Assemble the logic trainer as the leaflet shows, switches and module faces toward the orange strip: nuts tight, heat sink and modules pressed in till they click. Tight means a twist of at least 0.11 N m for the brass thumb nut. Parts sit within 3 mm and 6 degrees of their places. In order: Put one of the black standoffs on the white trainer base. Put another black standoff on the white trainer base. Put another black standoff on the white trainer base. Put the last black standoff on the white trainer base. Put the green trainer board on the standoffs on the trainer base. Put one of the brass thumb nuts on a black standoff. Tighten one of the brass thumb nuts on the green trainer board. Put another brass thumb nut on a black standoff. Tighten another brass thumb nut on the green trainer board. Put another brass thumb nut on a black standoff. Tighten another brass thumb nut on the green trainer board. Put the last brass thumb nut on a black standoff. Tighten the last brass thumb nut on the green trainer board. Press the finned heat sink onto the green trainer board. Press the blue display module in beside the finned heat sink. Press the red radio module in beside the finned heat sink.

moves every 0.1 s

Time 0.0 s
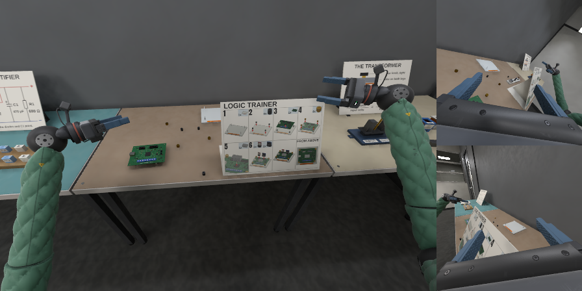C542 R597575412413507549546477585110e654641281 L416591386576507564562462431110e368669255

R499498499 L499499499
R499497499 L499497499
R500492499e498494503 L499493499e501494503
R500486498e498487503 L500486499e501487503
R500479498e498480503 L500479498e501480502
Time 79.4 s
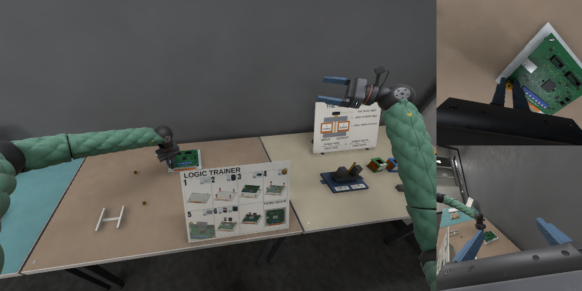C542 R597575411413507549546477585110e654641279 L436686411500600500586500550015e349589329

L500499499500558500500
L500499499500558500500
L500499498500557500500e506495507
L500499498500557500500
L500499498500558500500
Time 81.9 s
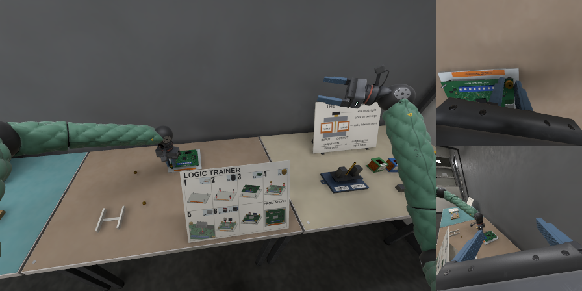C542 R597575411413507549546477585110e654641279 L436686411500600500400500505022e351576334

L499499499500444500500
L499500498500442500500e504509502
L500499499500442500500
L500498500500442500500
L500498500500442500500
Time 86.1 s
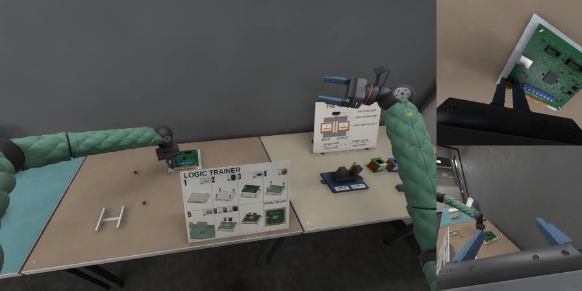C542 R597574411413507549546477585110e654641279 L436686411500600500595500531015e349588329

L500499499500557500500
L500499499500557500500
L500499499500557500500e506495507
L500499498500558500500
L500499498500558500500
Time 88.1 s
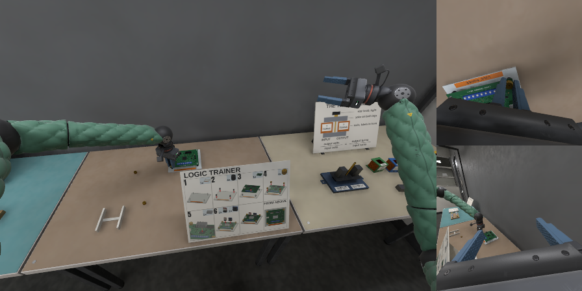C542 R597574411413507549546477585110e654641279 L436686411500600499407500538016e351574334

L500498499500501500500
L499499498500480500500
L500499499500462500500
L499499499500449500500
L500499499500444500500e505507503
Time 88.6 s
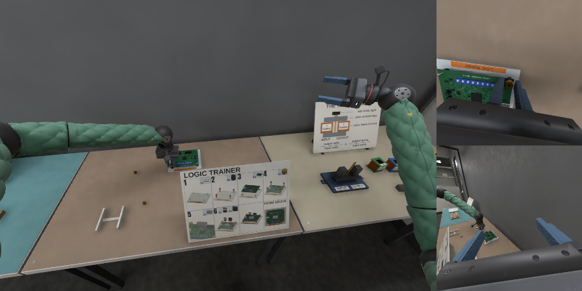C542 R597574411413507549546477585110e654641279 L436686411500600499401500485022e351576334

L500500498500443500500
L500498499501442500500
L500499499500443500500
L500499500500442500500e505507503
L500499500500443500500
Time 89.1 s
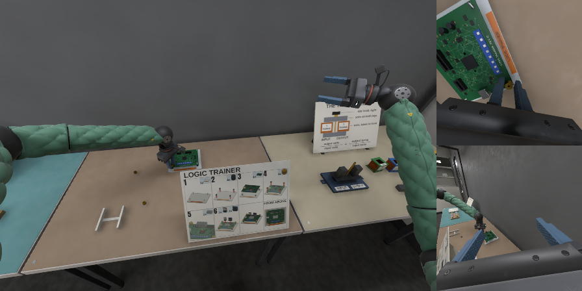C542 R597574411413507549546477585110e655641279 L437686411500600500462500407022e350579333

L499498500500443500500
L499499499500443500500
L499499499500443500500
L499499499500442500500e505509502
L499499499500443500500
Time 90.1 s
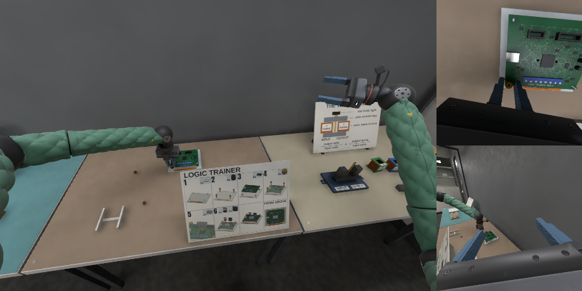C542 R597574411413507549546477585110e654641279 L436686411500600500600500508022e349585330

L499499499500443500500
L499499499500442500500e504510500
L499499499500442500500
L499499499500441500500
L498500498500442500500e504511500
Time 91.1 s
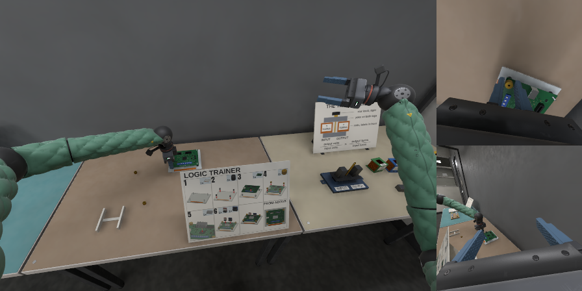C542 R597575411413507549546477585110e654641279 L436687411500600500469500595022e348593327

hold
hold
hold
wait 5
L501498499
hold
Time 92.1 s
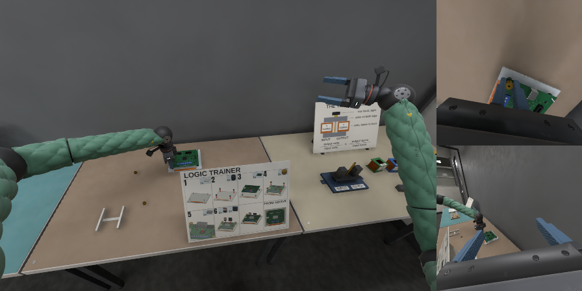C542 R597575411413507549546477585110e654641279 L436687411500600500468500595015e349594326

hold
hold
L499498500500519500500
L499497500500539500500
L500497500500551500500e506495508
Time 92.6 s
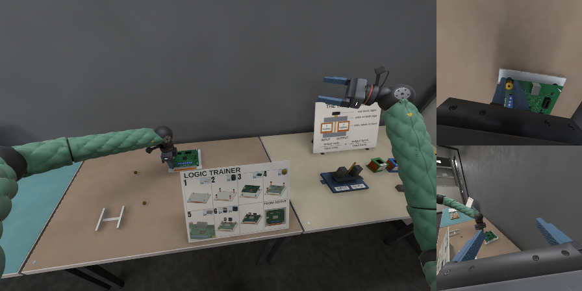C542 R597575411413507549546477585110e654641279 L436686411500600499503501600015e349593327

L500498499501555500500
L500498500501556500500e506492509
L500498499500556500500
L500497499500557500500
L500498499500556500500
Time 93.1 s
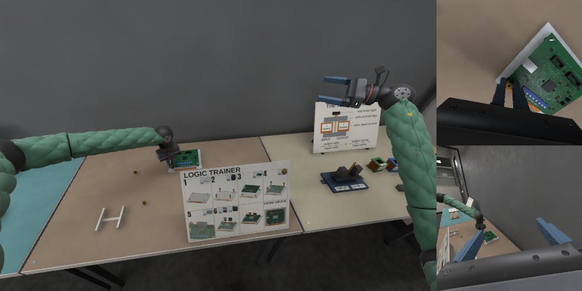C542 R597574411413507549546477585110e654641279 L437686411500600500585500552015e349588329

L499498499500556500500e506495507
L499498499500557500500
L500497499500556500500
L500498498500556499500e506495507
L500498499500557499500
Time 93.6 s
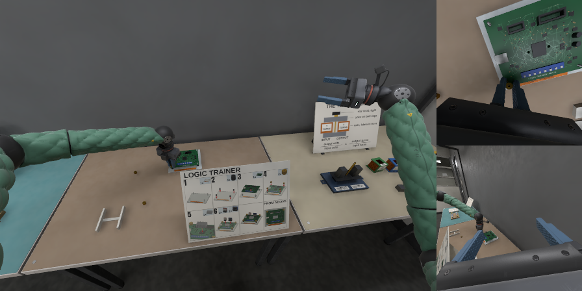C542 R597574411413507549546477585110e654641279 L437686411500600500589500455015e350585330

L499498499500557500500
L500498499500556500500
L500498499500557500500e507495508
L500498498500558500500
L500497498500558500500
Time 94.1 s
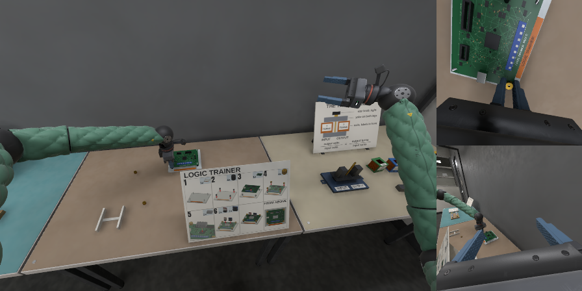C542 R597574411413507549546477585110e654641279 L437686411500600500511500401015e350581332

L500498498500557499500e507497507
L499498499500558499500
L499498499500557500500
L499498498500556500500
L499498498500545500500e507497507
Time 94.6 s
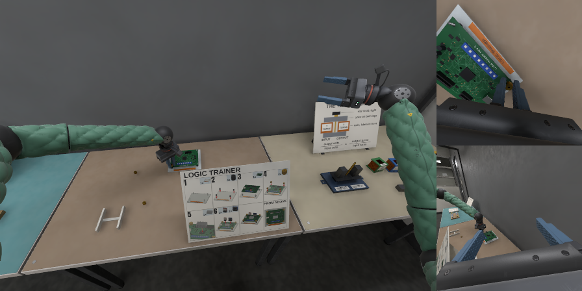C542 R597574411413507549546477585110e654641279 L437686410500600500423500436015e350578333

L499498499500531500500
L500498499500517500500
hold
hold
hold
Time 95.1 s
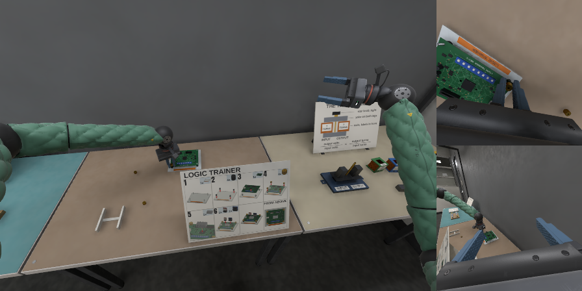C542 R597574411413507549546477585110e655641279 L437686410500600500411500454015e351577334

L500498499500506500500
L500498499500511500500
L500498499500509500500
hold
hold
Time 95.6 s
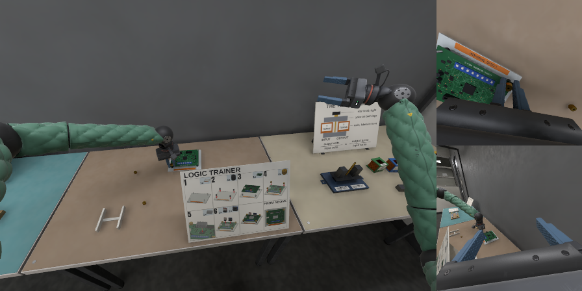C542 R597574411413507549546477585110e654641279 L437686410500600499407500463015e351577334

L499498499501501500510
L499498499501501500507
hold
hold
hold
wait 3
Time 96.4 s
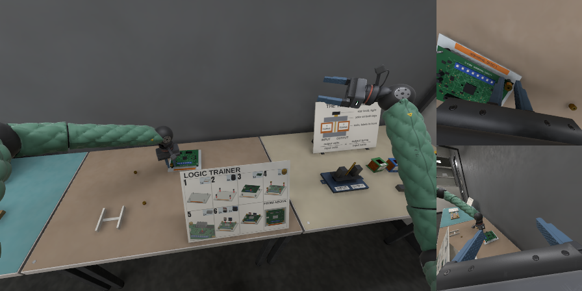C542 R597574411413507549546477585110e654641279 L437686410500600500407500464022e351576334

L499499499
L499500499
hold
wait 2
L499491499500499500500
L498484499500498500500
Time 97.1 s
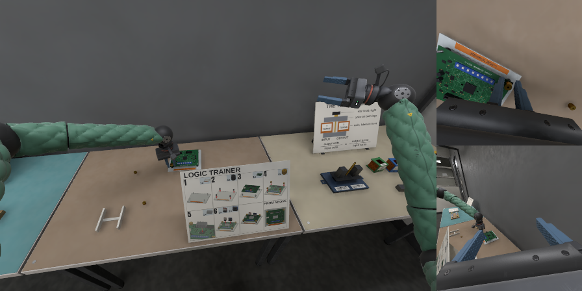C542 R597574411413507549546477585110e654641279 L436684410500600500407500463022e350576333

L491478498500492499500
L482480496500486500500
L470487495500482500500
L465498494500481500516e487500487
L460503494500479500500e485501484
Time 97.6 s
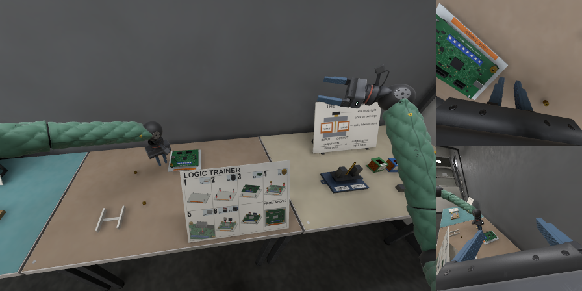C542 R597574411413507549546477585110e654641279 L424679409500600500420500439022e343573327

L461504494500480500500e487500486
L461504494500480500500
L461504493500480500500
L460503493500479500500
L462504493500480500500
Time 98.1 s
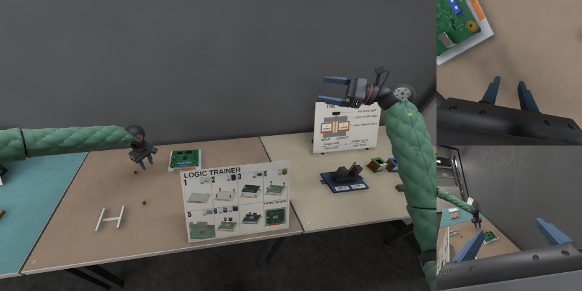C542 R597574411413507549546477585110e655641279 L404682406500600500447500415038e334573316

L462504494500480500500
L462504494500480500500
L466505495500482500500
L474506495500485500500
L484506497500490500500e501502501
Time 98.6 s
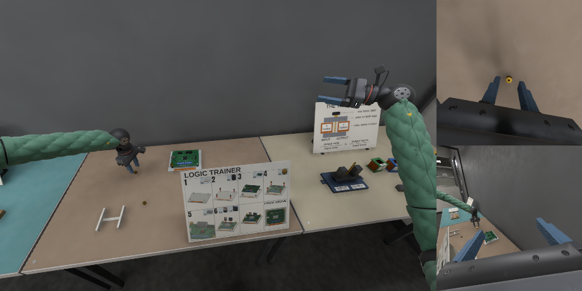C542 R597574411413507549546477585110e655641279 L388685404500600500476500403038e328573307

L493505498500495500500
L499502499500498500500
L500501498
hold
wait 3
L502498499
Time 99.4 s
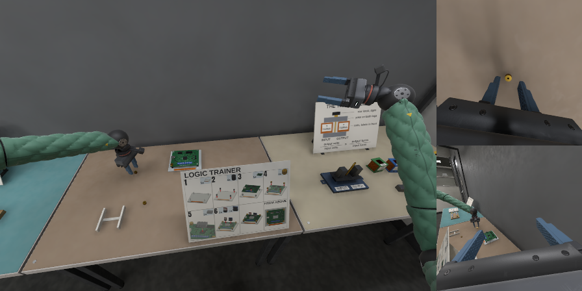C542 R597574411413507549546477585110e655641279 L387687404501600500479500402038e328573307

hold
hold
hold
L502503500
L504508500
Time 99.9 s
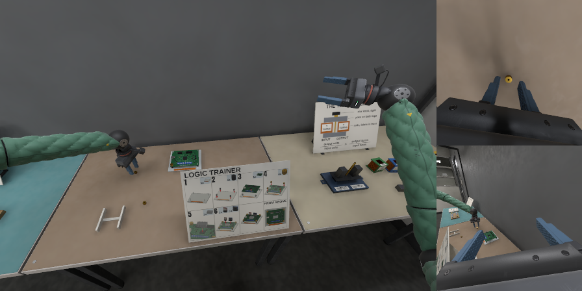C542 R597574411413507549546477585110e655641279 L388688404501600500479500402038e328574307

L503511500
L501510500
L501508500
L501505499
hold
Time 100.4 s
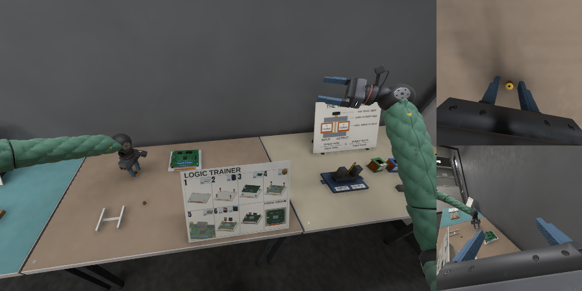C542 R597574411413507549546477585110e655641279 L388693404500600500479500402038e329576309

hold
L500498499501500501462
hold
L500498499500500500500
hold
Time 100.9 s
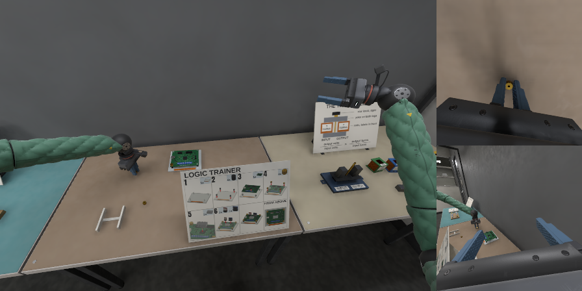C542 R597574411413507549546477585110e655641279 L388693404500600500479500402015e329576309

L500499499
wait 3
L501494499500497500500
L503488501500493500500
L509482506500488500500
L517481512500483500500
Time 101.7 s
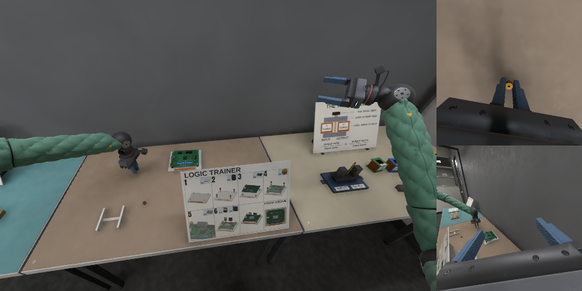C542 R597574411413507549546477585110e655641279 L390689405500600500488500401015e329575309

L523484516500481500500
L526488519500480500500e521502528
L527491519500480500500
L527491519501480501500
L526492518501480500500
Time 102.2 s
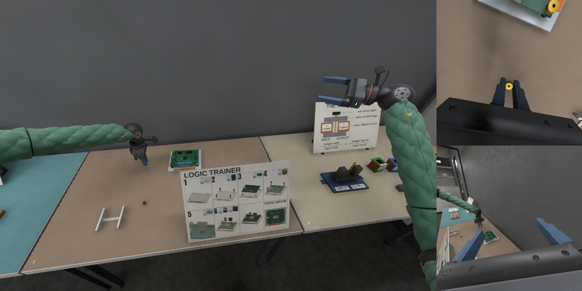C542 R597574411413507549546477585110e655641279 L402684415500600500523500403015e337575319

L527492519500480500500
L526492519500480500500
L527492519500480500500
L527492519501480500500
L527492519501480500500
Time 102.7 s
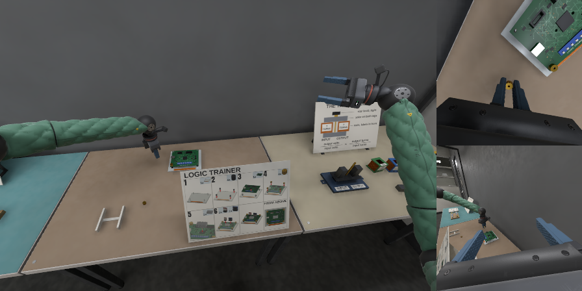C542 R597574411413507549546477585110e655641279 L416680425500600500557500418015e346577329

L526491519500480500500
L526491519500480500500e530503526
L526492519500480500500
L525494519501481500500
L521497515501484500500
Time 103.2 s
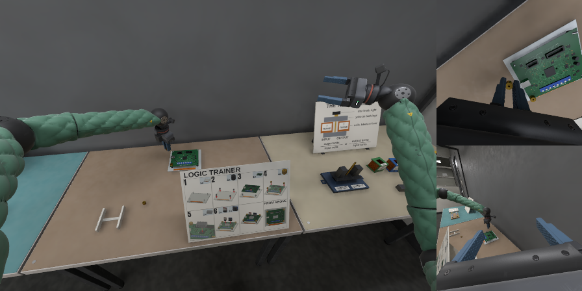C542 R597574411413507549546477585110e654641279 L429677435500600500582500442015e357577339

L514500510500488500500
L506502505500493500500
L502502501500496500500
hold
L499499499
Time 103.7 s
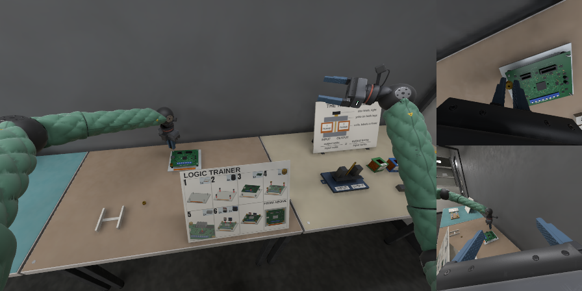C542 R597574410413507549546477585110e655641279 L433678438500600500588500453015e362578342

hold
hold
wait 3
L498499499
hold
L498499499
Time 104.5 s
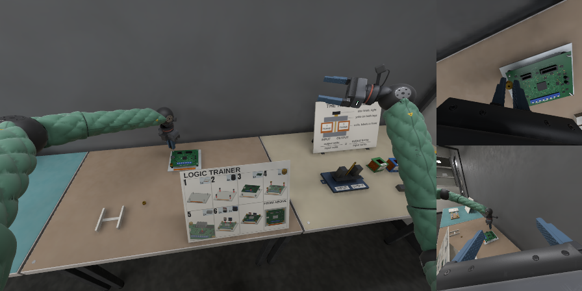C542 R597574411413507549546477585110e654641279 L433678438500600500588500453015e362579342

hold
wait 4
L500502501
L501507503
L502509503
L501509501
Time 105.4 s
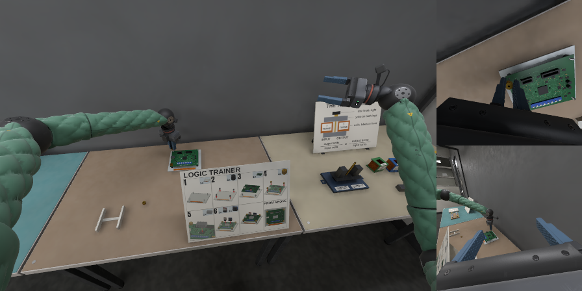C542 R597574411413507549546477585110e654641279 L434681440500600500588500453015e363580343

L500506500
L499504499
L499501499
L499502499
L500503499
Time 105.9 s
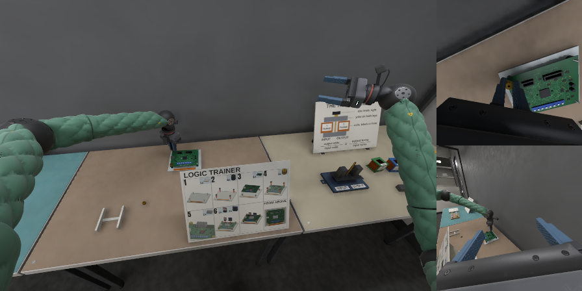C542 R597574410413507549546477585110e654641279 L434684440500600500588500453015e364582343

L500504499
L500503499
L499502499
L499501499
hold
hold
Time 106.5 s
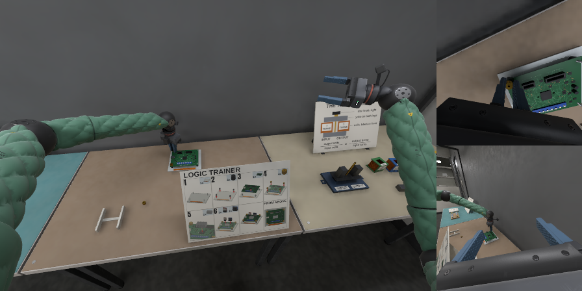C542 R597574411413507549546477585110e654641279 L434685440500600500588500453015e365583343

hold
L499500499500517500500
L500500498500535500500
L500500498501547500500e508501505
L500500498500551499500
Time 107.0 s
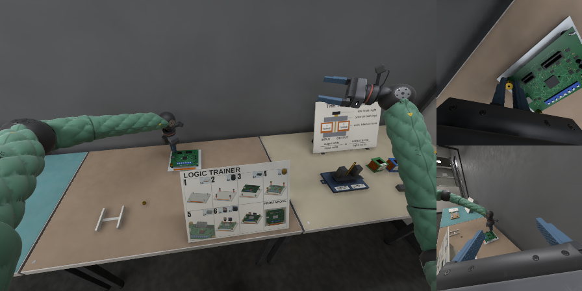C542 R597574411413507549546477585110e654641279 L434686440500600500556500417015e365582344

L500500498500553500500
L499500498500552500500
L499500498500553500500
L499500497500553500500
L499500498500552500500e508500505
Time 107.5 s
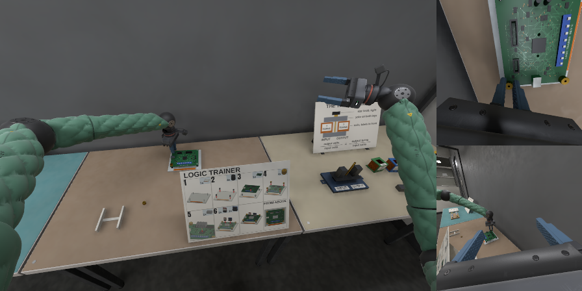C542 R597574411413507549546477585110e654641279 L434686439500600500468500405015e365581344

L498500498500553500500
L498500498500554500500
L498500498500554500500
L498500498500553500500
L498500498500551500500
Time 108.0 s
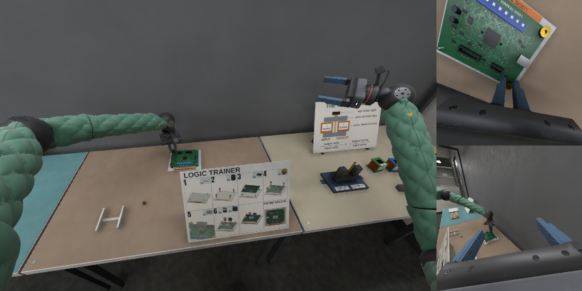C542 R597574411413507549546477585110e654641279 L434686439500600500405500470015e364580344

L498500499500540500500
L498500499500529500510
L498500499500515500507
L499500499500502500500
L499499499500483500500e509502506
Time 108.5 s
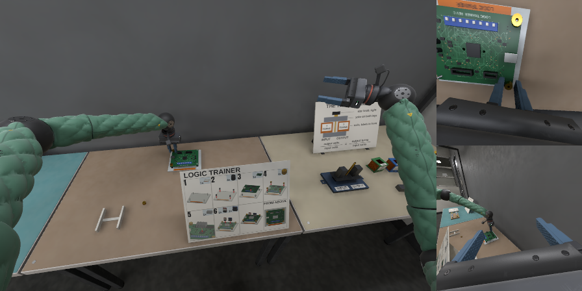C542 R597574411413507549546477585110e654641279 L433686439500600500400500501022e364580343

L500498499500466500500
L500497499500455500500
L501498499500452500500
L500498500500449500500
L500499500500448500500
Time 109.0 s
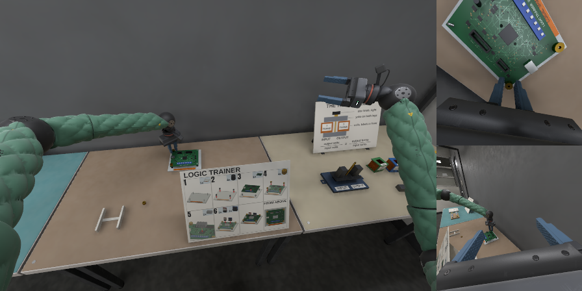C542 R597574410413507549546477585110e654641279 L434685439500600500430500428022e365580344

L500499500500449500500e509505504
L500500499500449500500
L500499500501449500500
L499499500501450500500
L499498500500450499500
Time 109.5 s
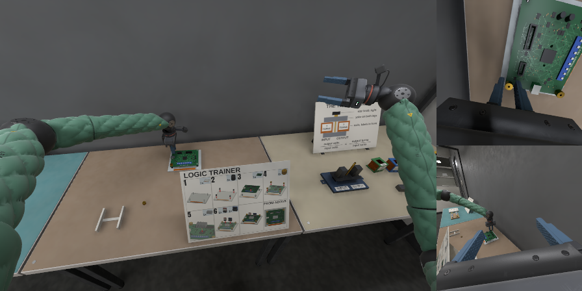C542 R597574410413507549546477585110e654641279 L434686439500600500513500401022e365582344

L499498500500450499500e508505504
L499499500500449500500
L499498500500452500500
L499499499500461500500
L498498499500472500478
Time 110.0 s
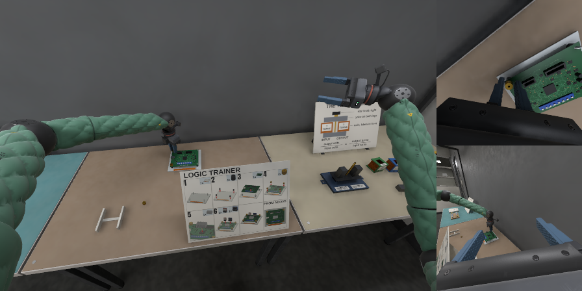C542 R597574411413507549546477585110e654641279 L434686440500600500581500441022e365583343

L499499499500486500500
L499499499500499500500
L500499499500518500500
L500499499500534500500
L500499498501544500500
